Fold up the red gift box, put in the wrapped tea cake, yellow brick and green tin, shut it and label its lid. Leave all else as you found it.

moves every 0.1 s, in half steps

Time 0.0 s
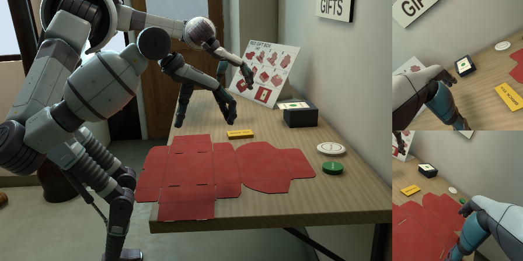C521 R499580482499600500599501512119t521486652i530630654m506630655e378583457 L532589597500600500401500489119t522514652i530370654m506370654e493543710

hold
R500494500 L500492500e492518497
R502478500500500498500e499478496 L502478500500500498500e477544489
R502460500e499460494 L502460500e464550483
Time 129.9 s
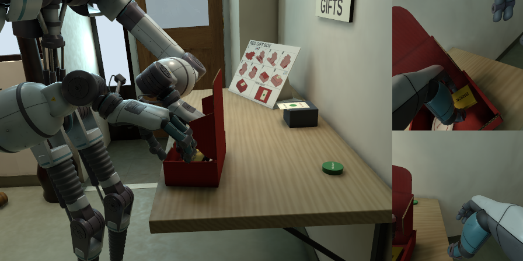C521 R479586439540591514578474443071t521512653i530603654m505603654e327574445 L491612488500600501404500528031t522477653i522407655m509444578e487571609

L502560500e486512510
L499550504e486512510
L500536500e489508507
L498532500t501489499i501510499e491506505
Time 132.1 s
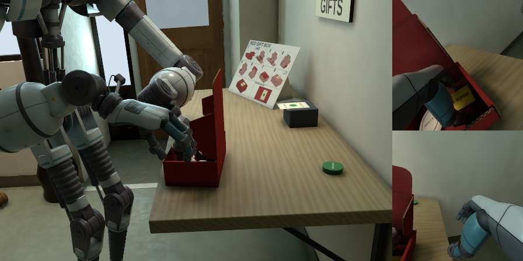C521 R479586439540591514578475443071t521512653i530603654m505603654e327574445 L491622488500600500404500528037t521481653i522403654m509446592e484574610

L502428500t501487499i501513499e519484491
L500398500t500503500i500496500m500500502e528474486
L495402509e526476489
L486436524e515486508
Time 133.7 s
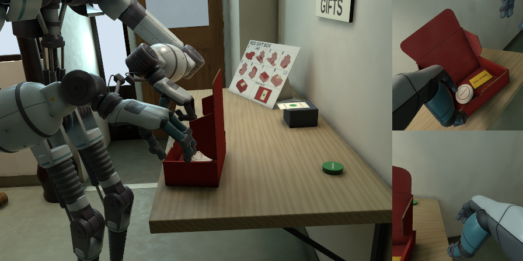C521 R479585439540591514578474443071t521512653i530603654m505603654e326574444 L479600521501600500405501532039t522483653i522401654m509446593e487567636

L513502613502502502500e494450630
L520500614502504502500e491438634
L530500605500506502500t500503500i500498500e492426630
L553502586500508502500e498416615
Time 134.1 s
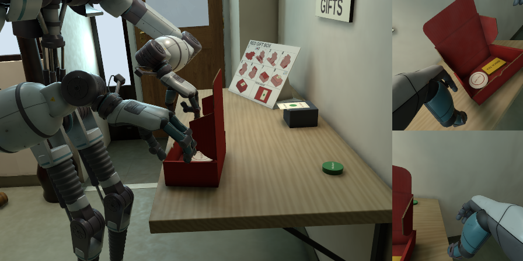C521 R479586439540591514578475443071t521512653i530603654m505603654e326574444 L484601543500600500406500535041t522484653i522400654m509446593e485555663

L583498558500512500500t500502500e508412590
L604498525500516500500e517424555
L611502499500518502500t500502500i500498500e522442527
L615500486500520500500t500503500i500497500e525454510
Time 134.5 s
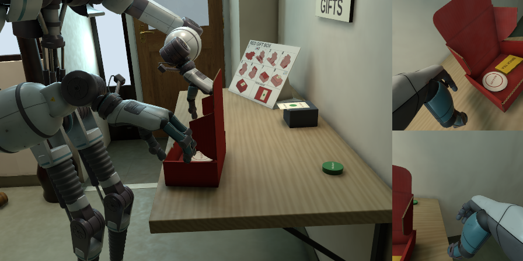C521 R479586439540591514578475443071t521512653i530603654m505603654e326574444 L504601548500600501411499546044t522486653i522399654m509446593e488540676

L615498484500520500500e522460503
L615498484498520500500e521466497
L615500484498518500500t500501500i500498500e523474491
L612502477498518500500t500502500i500498500e527482482
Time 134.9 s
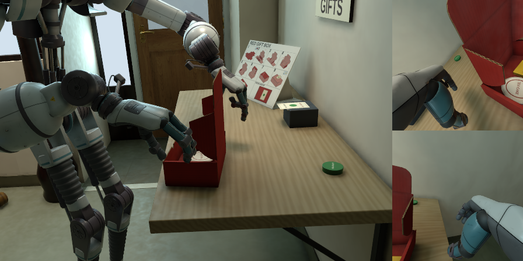C521 R479586439540591514578475443071t521512653i530603654m505603654e327574445 L528601544500600501418499558047t522488653i522396654m509446593e493533675

L610502465498518500500e531492466
L606502450498516500500e533500450
L595506439498512500500e535510434
L585506425498508500500e537516422
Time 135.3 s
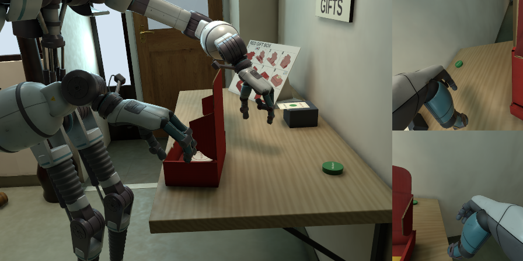C521 R479585439540591514578474443071t521512653i530603654m505603654e327574445 L548601534499600501425499566049t522489653i522395654m509446593e500532666

L578508416498508498500e537520412
L573508409498506498500e536520404
L573506409500506498500
L572508407500506498500
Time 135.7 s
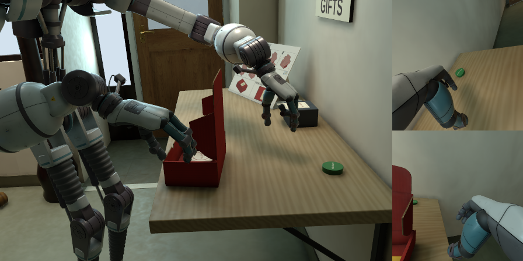C521 R479586439540591514578475443071t521512653i530603654m505603654e327574444 L564603517499600501428499569049t522489653i522395654m509446593e507535647

L570508407498506498500
L570508407498504498500
L570508407500504498500e524498388
L570508407500506498500e520490384
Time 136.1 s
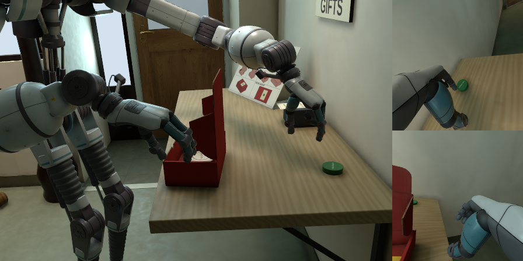C521 R479586439540591514578475443071t521512653i530603654m505603654e327574444 L578604499499600501430499572049t522489653i522395654m509446593e513537625

L570508407498506498500e515490379
L572506407498506498500
L560508418
L534504448500502498500
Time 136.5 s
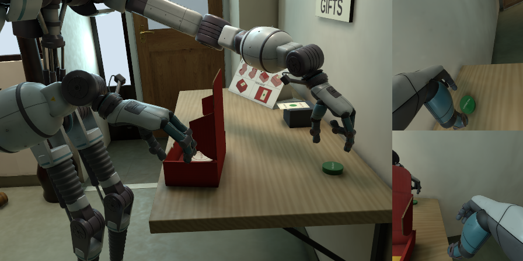C521 R479586439540591514578475443071t521512653i530603654m505603654e327574445 L592606482499600500433499574049t522489653i522395654m509446593e515534600

hold
L500500500
L498502502
hold
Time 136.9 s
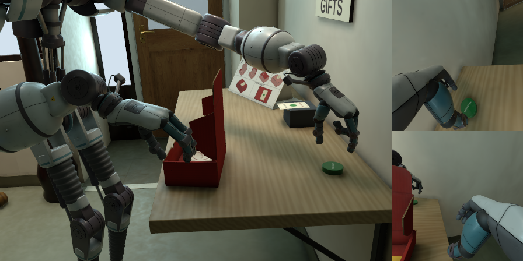C521 R479585439540591514578474443071t521512653i530603654m505603654e327574444 L592605481500600500433500574049t522489653i522395654m509446593e515534597

hold
L499502496
R500500498 L501502496
hold
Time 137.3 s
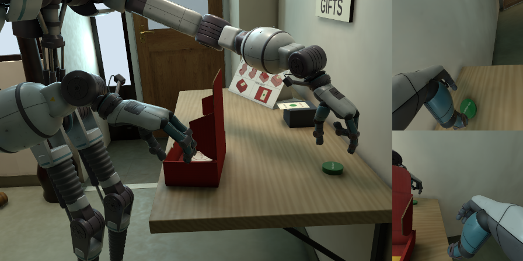C521 R479586439540591514578475443071t521512653i530603654m505603654e327574444 L592606481500600500433500574049t522489653i522395654m509446593e515534596

L500500500
hold
hold
L500524500
L500554502500502498500
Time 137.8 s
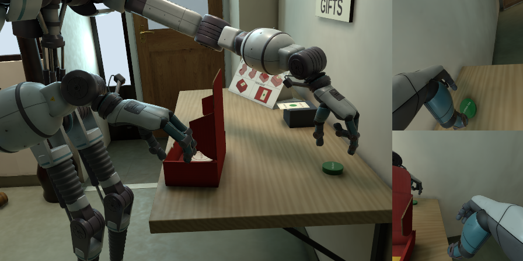C521 R479585439540591514578474443071t521512653i530603654m505603654e327574444 L592609481500600500433500575049t522489653i522395654m509446593e514534596

L497570504
L500560502
L502548500498500500500
L500546500e490512484
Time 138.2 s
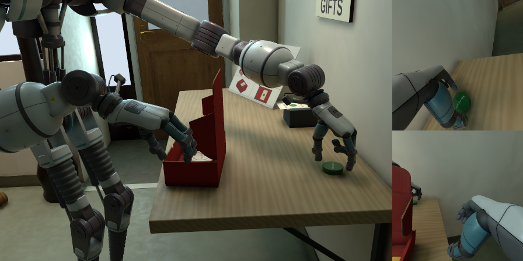C521 R479585439540591514578474443071t521512653i530603654m505603654e327574444 L592621481500600500434500575049t522489653i522395654m509446593e511539592

L500532500e495506491
hold
hold
Lt500498500i500501500
Lt500495500i500505500
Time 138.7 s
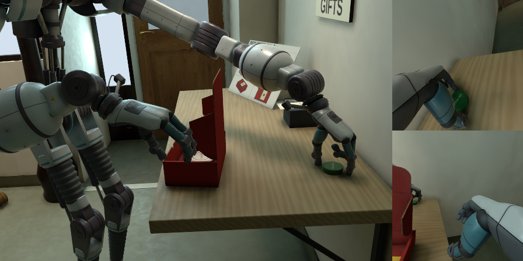C521 R479585439540591514578474443071t521512653i530603654m505603654e327574444 L592624481500600500434500575048t522489653i522396654m509446593e511540591

Lt500494500
L500502500i500505500
Lt500495500i500505500
Li500505500
Lt500496500i500505500
Lt500496500i500505500
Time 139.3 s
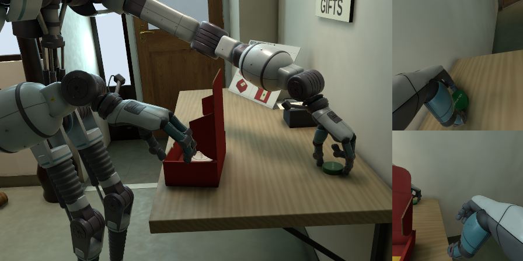C521 R479586439540591514578474443071t521512653i530603654m505603654e327574444 L592623481500600500434500575037t522482653i522404654m509446593e511540591

Lt500496500i500505500
Lt500496500i499500500
Lt500496500i500504500m500500499
Lt501490499i502510499m500500496
Lt501484498i502517498
Lt501484498m500500496
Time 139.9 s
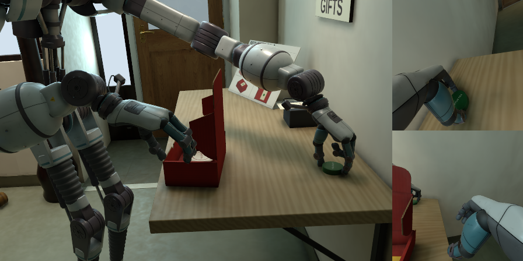C521 R479586439540591514578474443071t521512653i530603654m505603654e327574444 L592623481500600500434500575034t522480653i522407655m509446589e511540591

Lt501482497i502518497m500500496
Lm500500496
Lm500500496
hold
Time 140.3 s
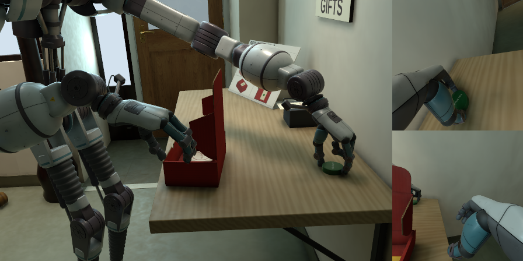C521 R479586439540591514578474443071t521512653i530603654m505603654e327574444 L592623481500600500434501575033t521480653i521407655m509446585e511540591

L500474500t501484498i502516497m500500496
L500434502
L495402507m500500497
L483400520500498500500t501484498m500499498
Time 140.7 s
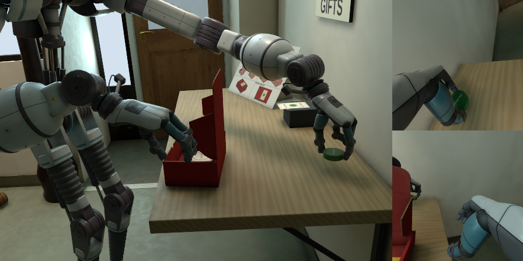C521 R479585439540591514578474443071t521512653i530603654m505603654e327574444 L592610482501600500434501575033t521480653i522407655m509446580e513537597

L461432545i502515498m500499498e515480583
L444464569500496502500e505494608
L432490585500496502500e494506618
L427500591502494502500e486512617
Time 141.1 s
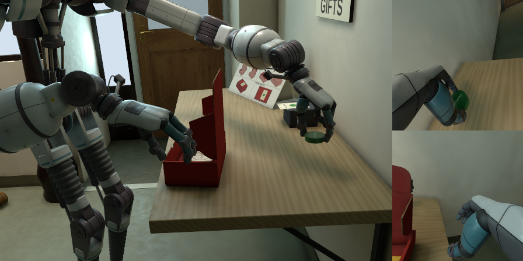C521 R479586439540591514578475443071t521512653i530603654m505603654e326574444 L580603496501600500432501573034t521480653i521407655m509445579e514535617

L427496589500494502500e482506613
L425496588502494502500e479500610
L425500590501496504500e475498606
L427498591501496504500e471494603
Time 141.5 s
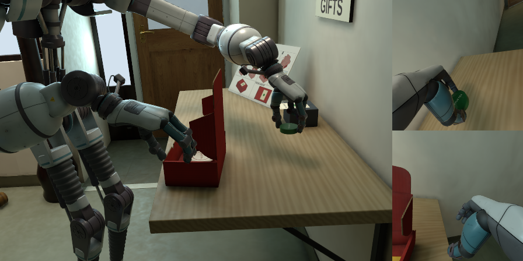C521 R479586439540591514578474443071t521512653i530603654m505603654e326574444 L565602514501600500429501570034t521480653i521407655m509445579e510536640

L427500591502494502500e468490601
L425498588502494502500e466486596
L423500586500494502500e465484594
L420500582500494502500
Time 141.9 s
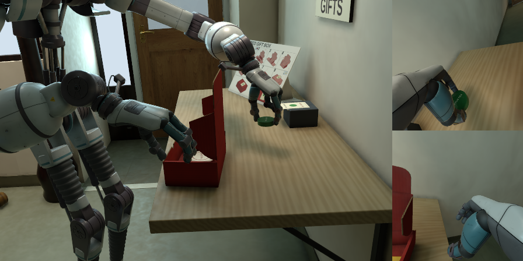C521 R479586439540591514578475443071t521512653i530603654m505603654e326574444 L550601532502600499425502567034t521480653i521407655m509445579e503534660

L409500572502492502500
L403498561502490502500
L393500544502490502500
L389502529502488502500e473502535
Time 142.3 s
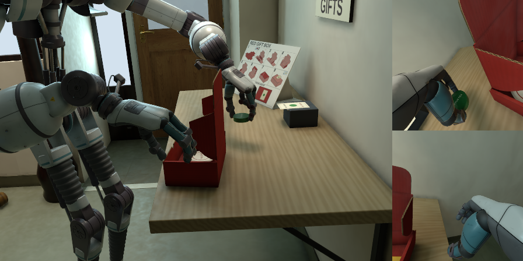C521 R479585439540591514578474443071t521512653i530603654m505603654e327574444 L530600543502600499421502561034t521480653i521407655m509445579e494532674

L385502516502488502500
L385502512502486502500
L382504510502486502500
L382502508502488502500
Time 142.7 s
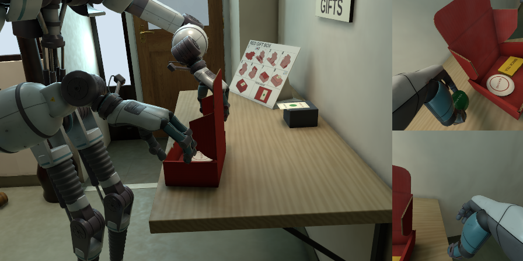C521 R479586439540591514578475443071t521512653i530603654m505603654e326574444 L507600546501600499415501553034t521480653i522407655m509445579e489536677

L382502506502488502500e482542487
L385502502502486500500e483550477
L399502474502486500500e490570444
L420502438502486500500e497590405
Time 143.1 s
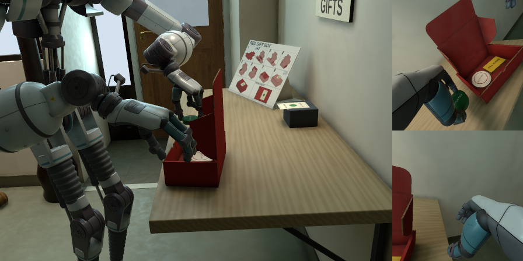C521 R479585439540591514578474443071t521512653i530603654m505603654e327574444 L486600543501600499411501545034t521480653i522407655m509445579e486546673

L444504407502486502500e504598371
L469504391502488502500e508588356
L497502389502490500500e511566362
L525502394502492500500e515540379
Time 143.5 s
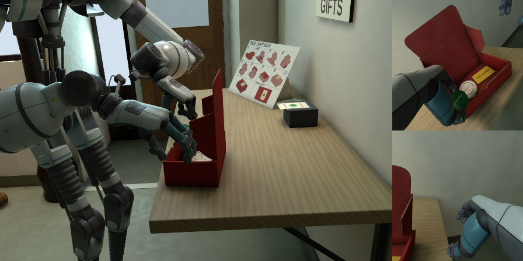C521 R479586439540591514578475443071t521512653i530603654m505603654e327574444 L482600522500600500407500537034t521480653i522407655m509445579e487563647

L558500417500494500500e520512416
L585500441e524490455
L575500470e520484485
L538500489e510490497
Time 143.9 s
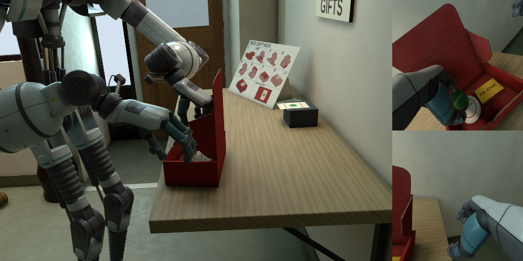C521 R479586439540591514578474443071t521512653i530603654m505603654e327574444 L495601512500600500406500535034t521480653i522407655m509445579e492563634

Le499498504
hold
L500500502
L502526502
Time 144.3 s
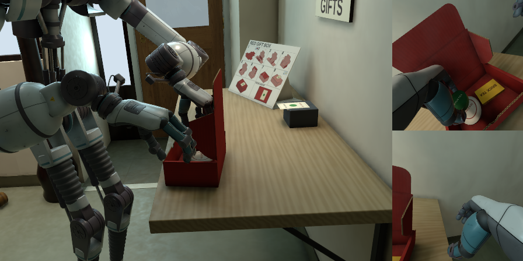C521 R479586439540591514578474443071t521512653i530603654m505603654e327574444 L495601512500600500407500536034t521480653i522407655m509445579e492563635

L506558503
L506574503e482514512
L504568501e487512508
L502554500e487510506
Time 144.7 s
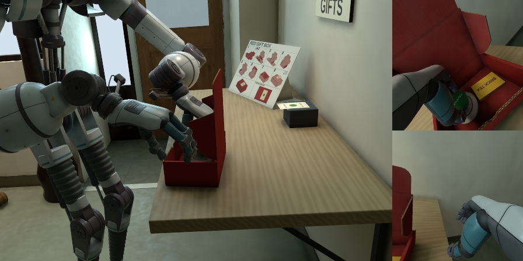C521 R479586439540591514578474443071t521512653i530603654m505603654e327574444 L496615512500600500407500536034t521480653i522407655m509445579e489565637

L498546500t502487498i502514498e487510504
L500526500t501494499i501506499
Lt499500500i500499500
L500510502t499500500
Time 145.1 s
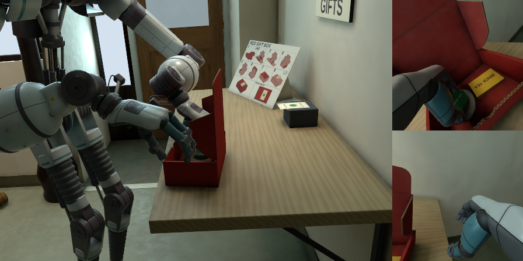C521 R479586439540591514578474443071t521512653i530603654m505603654e327574444 L496618512500600500407500536035t521480653i521405655m509445579e487566637

Lt500501500
Li499500500
L500508502500500498500t500503500i500499500
Lt500507501i500494500m500501502
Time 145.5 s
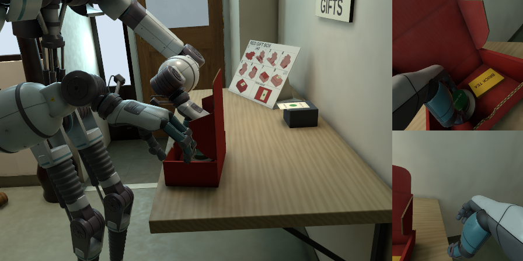C521 R479586439540591514578475443071t521512653i530603654m505603654e327574444 L496619512499600500407499536037t522481653i521403655m509445579e487567637

Li500494500m500501507
Lt500507501i500496500m500500507
Lt500503500m500500508
Li500501500m500500507
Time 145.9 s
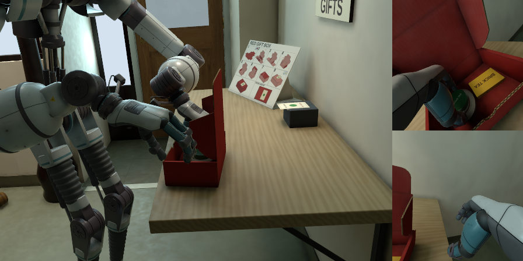C521 R479586439540591514578474443071t521512653i530603654m505603654e327574444 L496619512500600500407500535043t521485653i521398655m509445587e487567637

Lm500500506
hold
hold
R492498485500484500500 L498468500
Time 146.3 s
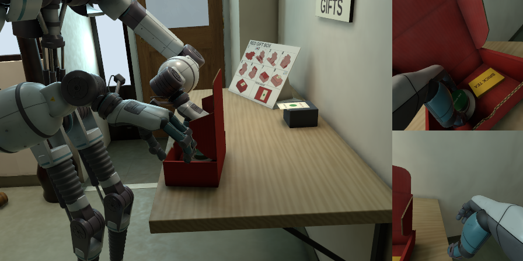C521 R479586439540591514579475444071t521512653i530603654m505603654e327574444 L496619512500600500407500535043t521485653i521399655m509445593e487567637

R482498467500466500500 L498430500
R476494454500458500500 L500404498t501500500e526476489
R474498454500456500500 L496410499t500498500e528476486
R478496457502456500500e479362402 L488432502e518484486
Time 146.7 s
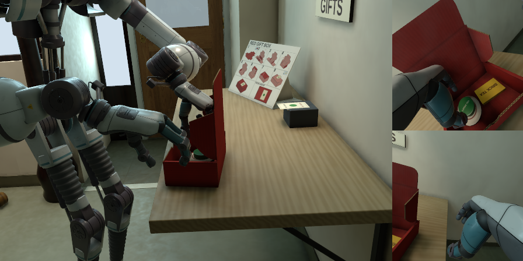C521 R475585431534591524592474469071t521512653i530603654m505603654e319553426 L496601512501600499407501536043t521486653i521399655m509445593e491563636

R480494459502460500500e491374420 L481458505
R486494472502476500500e498420453 L485480504
Re499466480
R498502500502498500500
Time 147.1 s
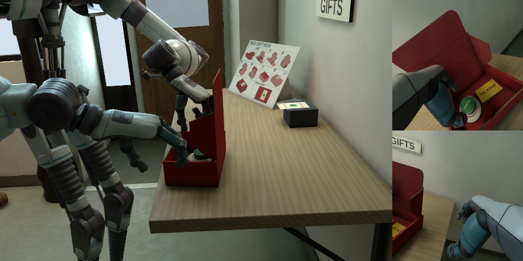C521 R472584427530591529595474482071t521512653i530603654m505603654e318536415 L493598513500600500407500536043t521485653i521399655m509445593e492563635

hold
hold
hold
hold
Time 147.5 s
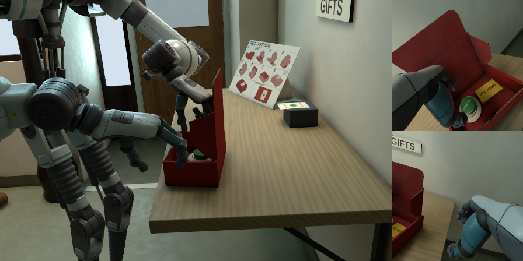C521 R473583427530591530595474482071t521512653i530603654m505603654e318535415 L493598512500600500407500536043t521485653i521399655m509445593e492563635

R500500502 L498498502
L499498504
R498502502
hold
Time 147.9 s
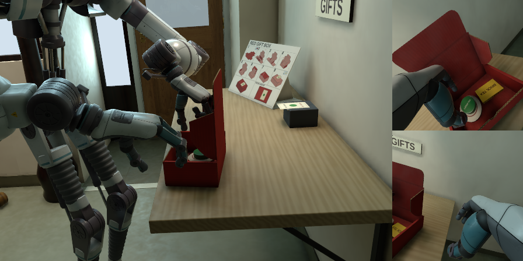C521 R472583427530591530595474482071t521512653i530603654m505603654e318535415 L493597513500600500407500536043t521485653i521399655m509445593e492563635

hold
hold
B498498502
B494493509
L498500500 B487486518
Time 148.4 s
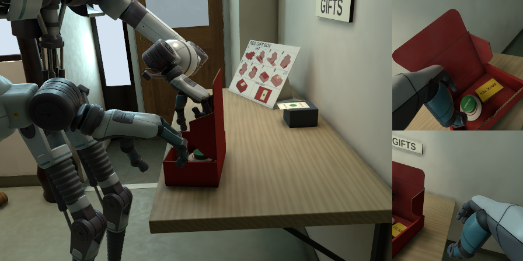C521 R473584428529591530595474484071t521512653i530603654m505603654e318535414 L493598514500600500406500534043t521485653i521399655m509445593e490563635

B481478528
B475471536
B471467542
B469464545
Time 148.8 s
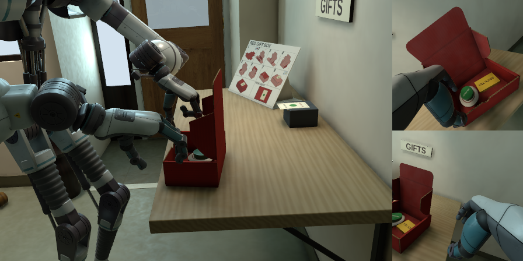C521 R471584432526591533596474494071t521512653i530603654m505603654e320535403 L482597520500600500403500524043t521485653i521399655m509445593e470563640

R500500500 B469463545
B470465544
B473468540
B477473534
